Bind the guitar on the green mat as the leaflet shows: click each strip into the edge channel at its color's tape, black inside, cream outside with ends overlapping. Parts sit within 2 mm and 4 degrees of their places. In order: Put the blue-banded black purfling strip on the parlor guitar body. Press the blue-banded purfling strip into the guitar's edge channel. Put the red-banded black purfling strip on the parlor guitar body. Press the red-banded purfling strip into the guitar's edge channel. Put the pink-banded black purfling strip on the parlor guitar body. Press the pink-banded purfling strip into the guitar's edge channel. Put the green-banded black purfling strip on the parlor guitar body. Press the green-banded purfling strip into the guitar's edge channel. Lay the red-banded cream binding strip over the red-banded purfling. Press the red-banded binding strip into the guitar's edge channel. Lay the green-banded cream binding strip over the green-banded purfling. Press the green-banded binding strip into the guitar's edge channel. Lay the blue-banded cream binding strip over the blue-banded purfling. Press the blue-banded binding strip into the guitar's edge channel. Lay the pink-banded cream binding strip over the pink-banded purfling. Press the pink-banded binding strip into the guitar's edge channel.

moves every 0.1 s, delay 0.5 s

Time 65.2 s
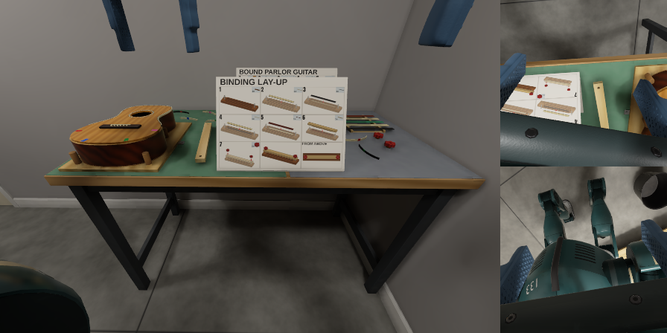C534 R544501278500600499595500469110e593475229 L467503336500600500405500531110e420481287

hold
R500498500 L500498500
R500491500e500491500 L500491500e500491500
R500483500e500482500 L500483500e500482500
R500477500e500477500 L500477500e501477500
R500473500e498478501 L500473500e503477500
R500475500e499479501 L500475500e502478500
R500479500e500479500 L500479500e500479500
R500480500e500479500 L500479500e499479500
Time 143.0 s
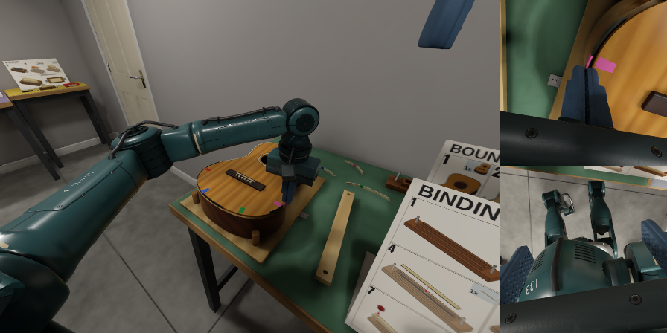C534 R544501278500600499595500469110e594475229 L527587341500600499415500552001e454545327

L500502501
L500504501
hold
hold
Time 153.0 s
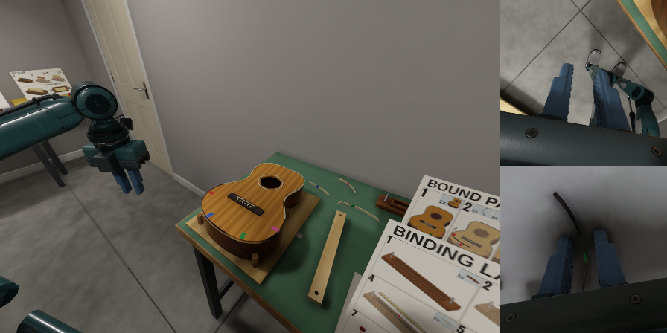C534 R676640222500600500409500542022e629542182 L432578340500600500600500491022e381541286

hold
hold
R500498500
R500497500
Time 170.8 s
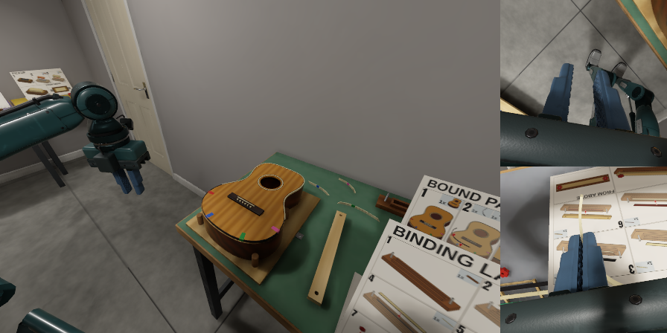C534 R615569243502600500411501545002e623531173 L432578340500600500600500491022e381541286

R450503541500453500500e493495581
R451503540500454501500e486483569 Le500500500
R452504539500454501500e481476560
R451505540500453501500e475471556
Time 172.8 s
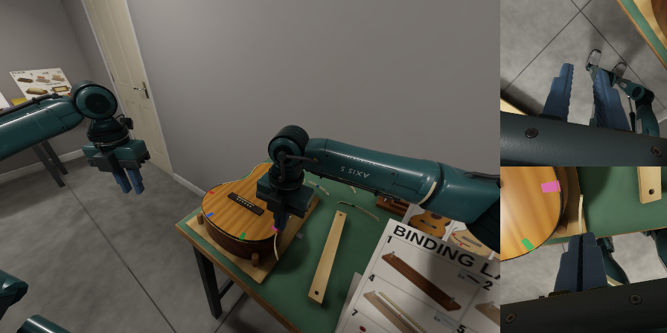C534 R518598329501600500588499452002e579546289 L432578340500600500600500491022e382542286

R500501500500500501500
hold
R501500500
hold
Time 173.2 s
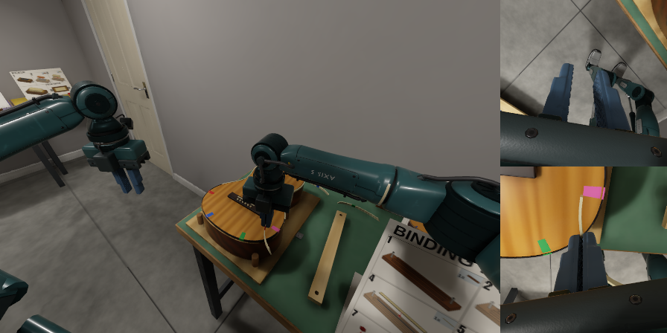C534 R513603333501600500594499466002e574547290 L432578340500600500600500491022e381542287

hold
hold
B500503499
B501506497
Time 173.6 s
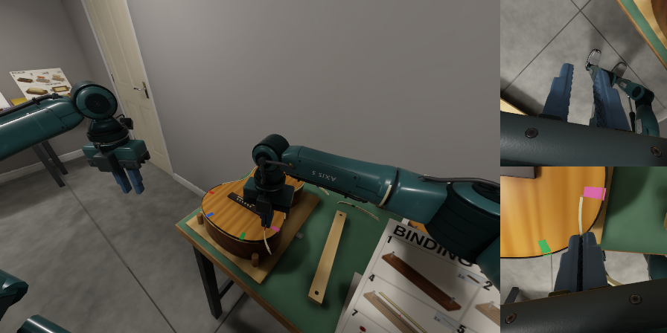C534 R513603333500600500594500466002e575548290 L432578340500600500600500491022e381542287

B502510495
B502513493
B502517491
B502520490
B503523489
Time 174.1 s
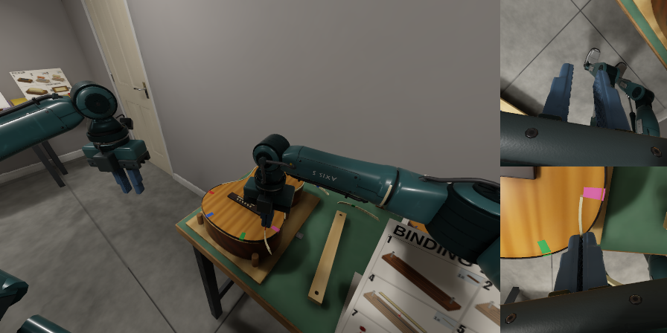C534 R513603334500600500594500466002e574548290 L432578340500600500600500491022e381542287

B504525488
B504527486
B505530484
B505533483
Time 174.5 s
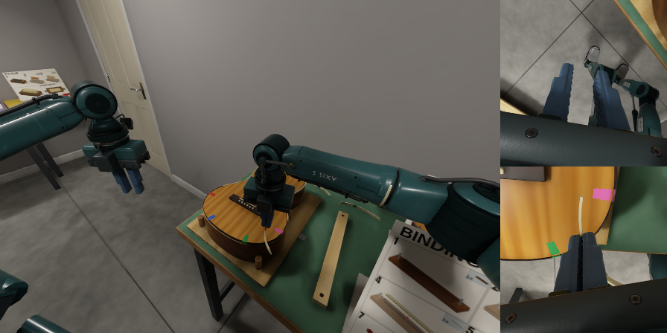C534 R513603333500600500594500466002e574548291 L432578340500600500600500491022e380542288

B505535483
B505535482
B506537481
B506538480
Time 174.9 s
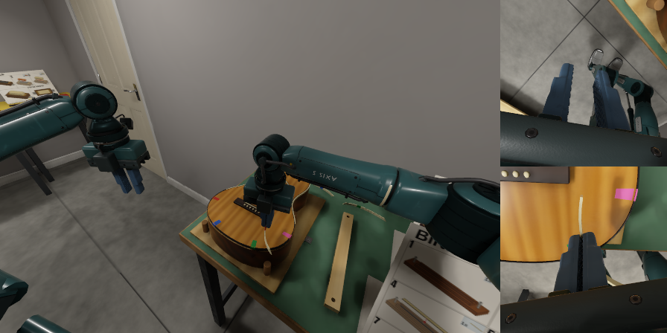C534 R513603333500600500594500466002e574548291 L432578340500600500600500491022e380542288

B506539480
B506540480
B506541480
B506540480
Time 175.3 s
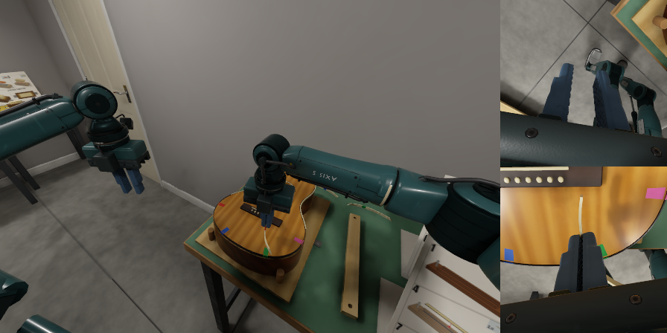C534 R513603334500600500594500466002e575548290 L432578340500600500600500491022e381542287

B506539480
B506538480
B505537481
B505537482
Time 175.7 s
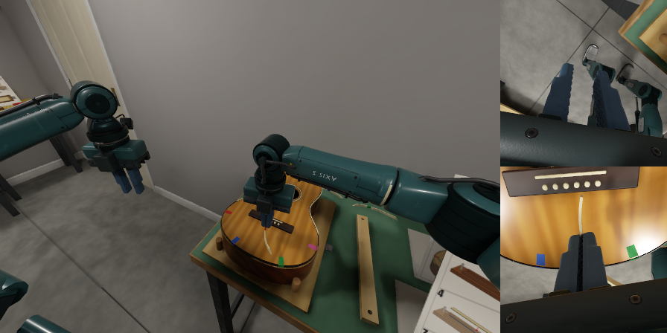C534 R513603333500600500594500466002e574548291 L432578340500600500600500491022e380542288

B505535483
B505533483
B505530484
B504528485
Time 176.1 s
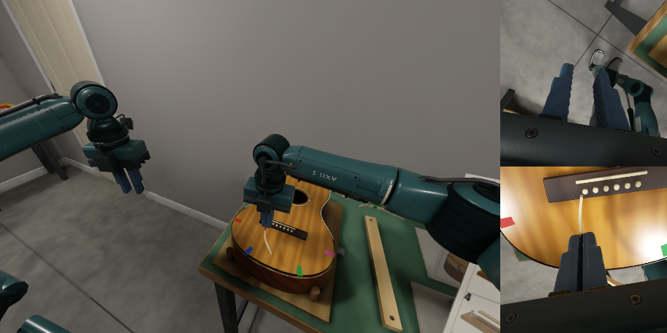C534 R514603333500600500594500466002e574548291 L432578340500600500600500491022e380542288

B504525487
B503523489
B503520490
B502517492
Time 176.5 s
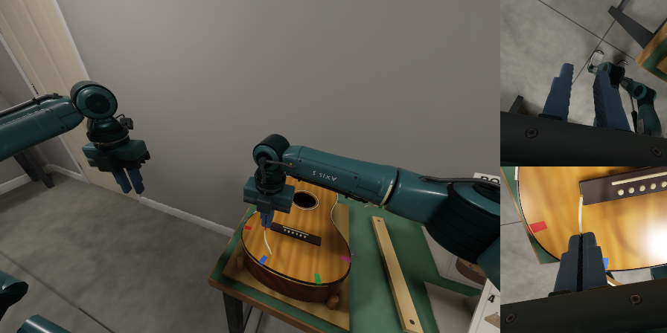C534 R514603333500600500594500466002e575548290 L432578340500600500600500491022e382542286

B502513493
B501510495
B501507496
hold
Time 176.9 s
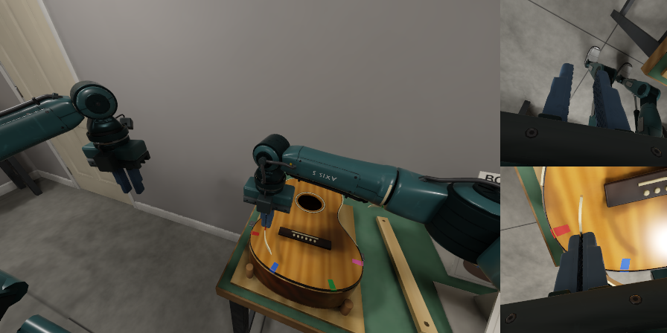C534 R514603333500600500594500466002e574548290 L432578340500600500600500491022e381542287

hold
hold
hold
hold
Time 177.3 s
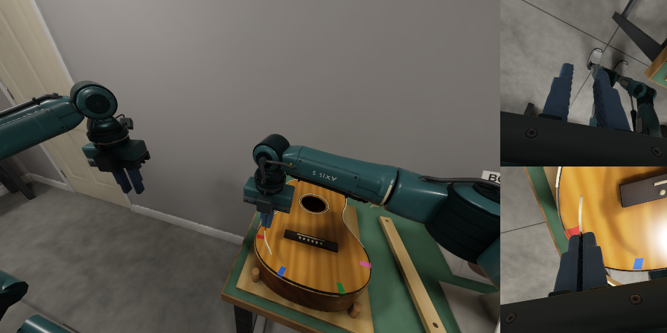C534 R514603333500600500594500466002e575548290 L432578340500600500600500491022e381542287

R489504505
R479508509500501500500
R479516509
R487520506
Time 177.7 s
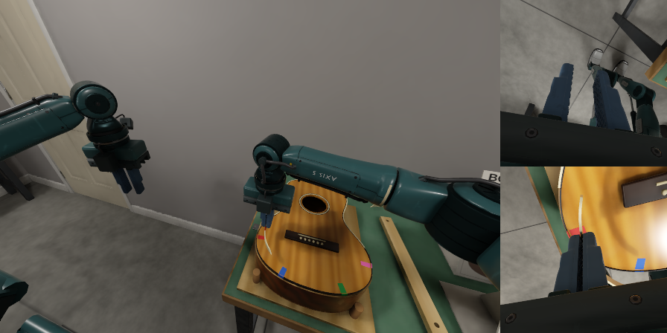C534 R513603333500600500594500466002e575548290 L432578340500600500600500491022e381542287

R495515503
R499505501
hold
hold
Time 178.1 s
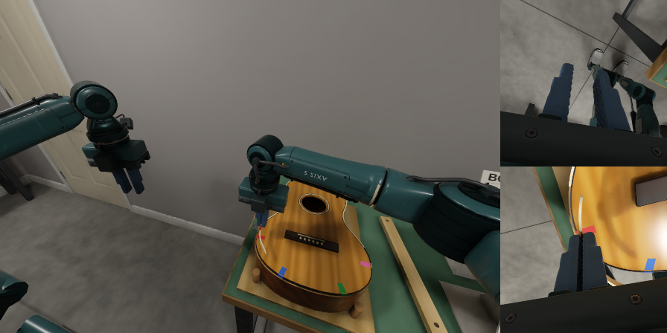C534 R508606336500600499594500465002e567549291 L432578340500600500600500491022e381542286

R502504500
R503508500500501500500
R503509499
R503507499
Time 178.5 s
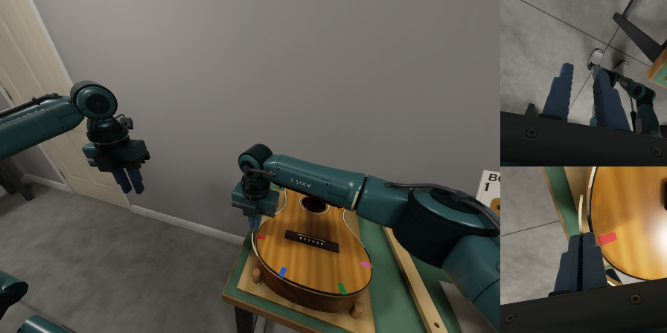C534 R506611337500600500594500465002e565551291 L432578340500600500600500491022e381542287

R503504500
R504502500
hold
hold
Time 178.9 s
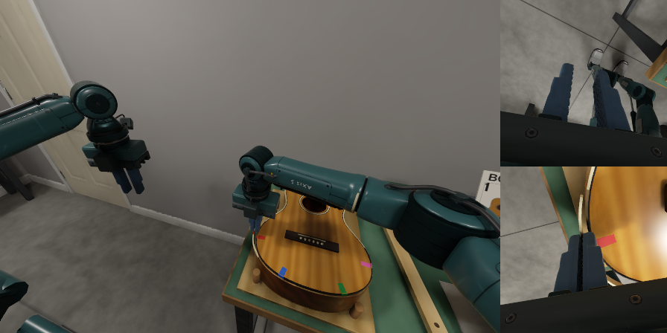C534 R507613337500600500593500464002e566552291 L432578340500600500600500491022e381542287

R501502500
R501503500
hold
hold
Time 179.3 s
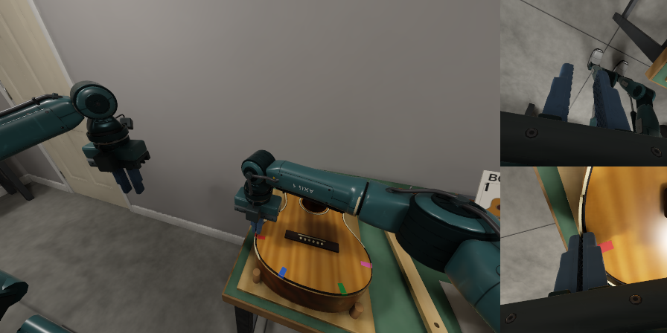C534 R508614337500600500594500465002e567553291 L432578340500600500600500491022e381542287

R500501500500500499520
R500499500
R502497500
R503494499
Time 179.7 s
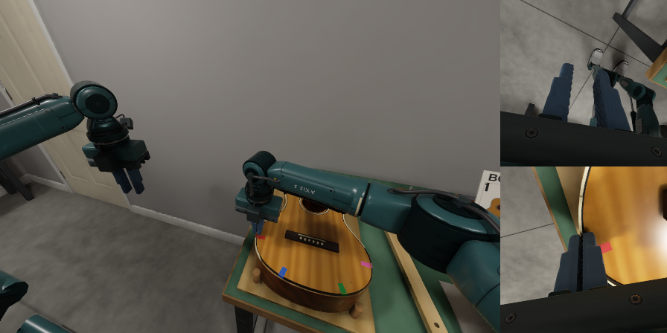C534 R508615337500600500594500465002e568553291 L432578340500600500600500491022e382542287

R507495497
R509499496
R507502497
R503505499
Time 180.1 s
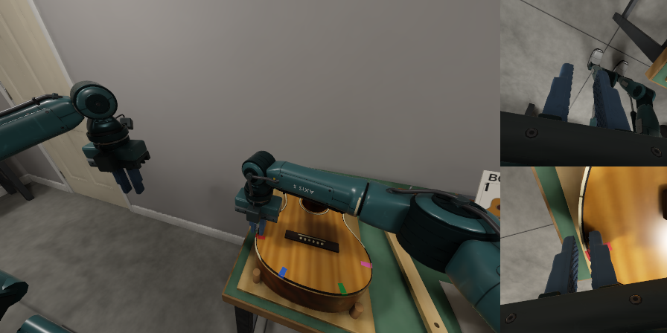C534 R508614337501600500594499465022e567553291 L432578340500600500600500491022e382542286

R501506500
R500505500
R500504500
R500504500500500500500
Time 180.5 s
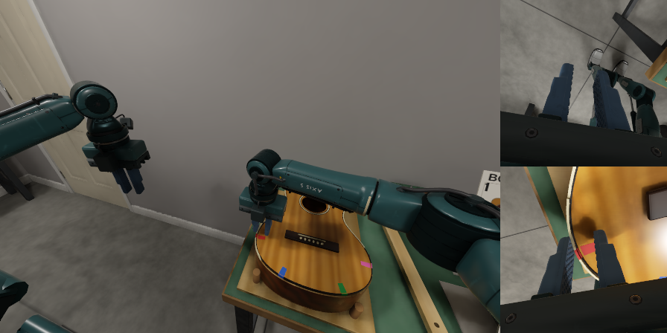C534 R511613335500600500594500465022e571552291 L432578340500600500600500491022e381542287

hold
hold
R500500500
R501494500
R502483498
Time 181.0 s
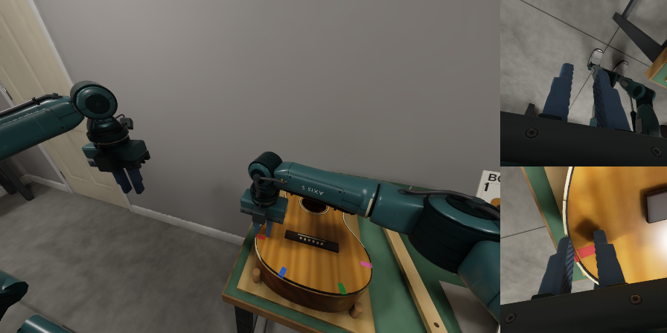C534 R511614336500600500594500465021e571553291 L432578340500600500600500491022e381542287

R505471495
R514462488500501500500
R524458481500502500500
R533461474500503500500
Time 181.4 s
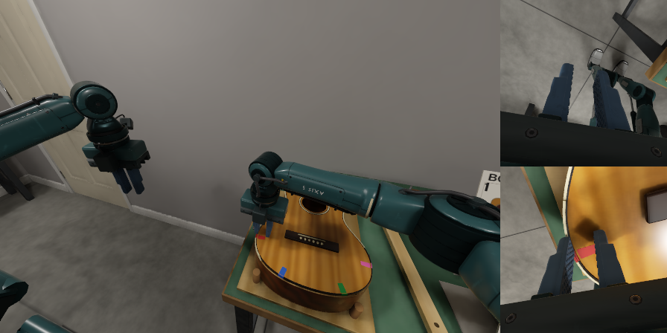C534 R511614335500600500594500465022e572552290 L432578340500600500600500491022e381542286

R538468469
R542475466499502500500
R544480465499503500500
R546483464499503500500
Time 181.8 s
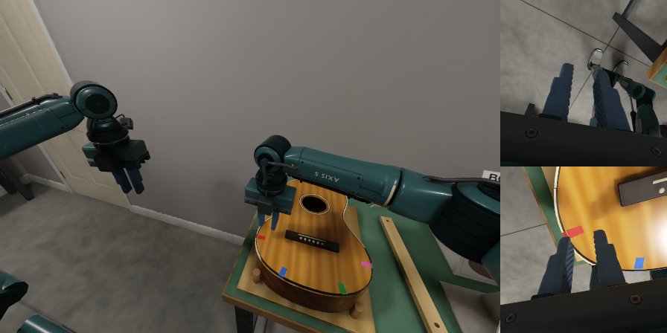C534 R517599331500600501593500463022e580545289 L432578340500600500600500491022e382542286

R545485463499502500500
R545487463499502499500
R546488463499502499500
R546488463499503500500
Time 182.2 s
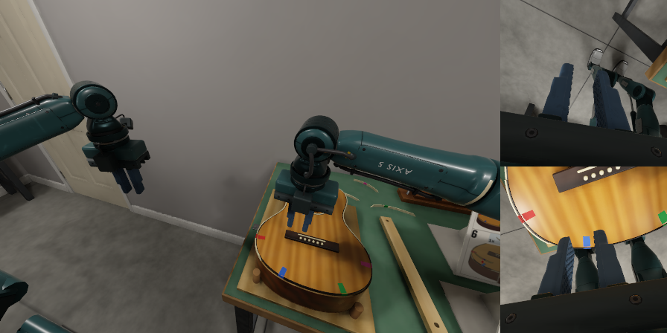C534 R534587317500600501592500460022e600540280 L432578340500600500600500491022e381542286

R545488463
R543488465500502500500
R539489469499502499500
R533491474499502499500
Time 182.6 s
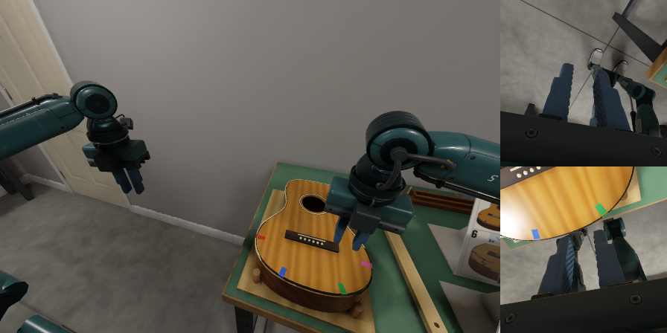C534 R553581302500600500590500457022e618538265 L432578340500600500600500491022e381542286

R525494480
R513497489
R504499496
hold
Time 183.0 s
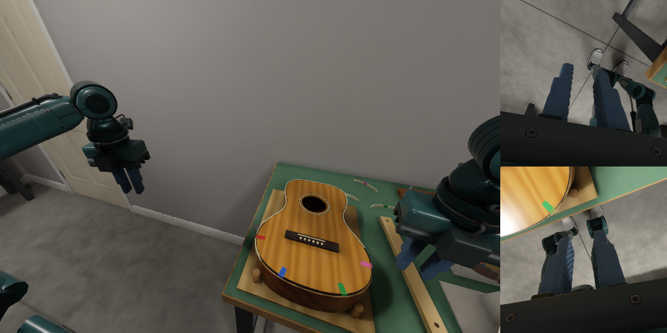C534 R571576287500600501589500454022e631538244 L432578340500600500600500491022e381542287

hold
R501500500
B500501498
B499503495
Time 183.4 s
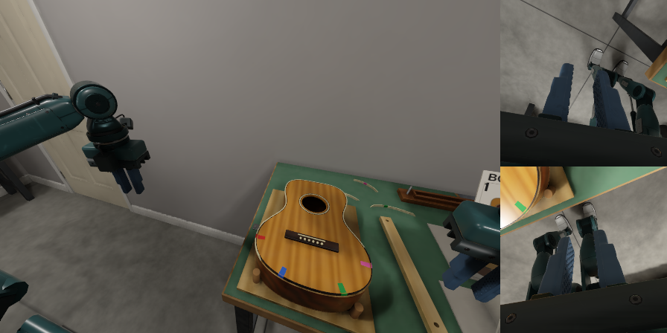C534 R578574282500600500589500453022e634538235 L432578340500600500600500491022e381542287

B498505491
B497507487
B496510483
B495512479
B495514475
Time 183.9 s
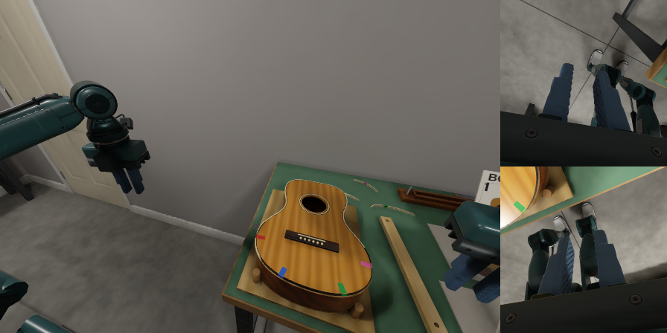C534 R578574281500600500588500453022e633538235 L432578340500600500600500491022e381542286

B494516472
B493519468
B493520465
B492522462
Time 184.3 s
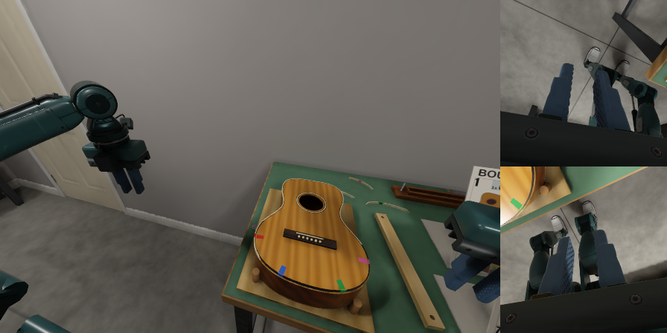C534 R578574282500600500588500453022e633538233 L432578340500600500600500491022e381542287

B492524459
B491526455
B491528452
B490530450
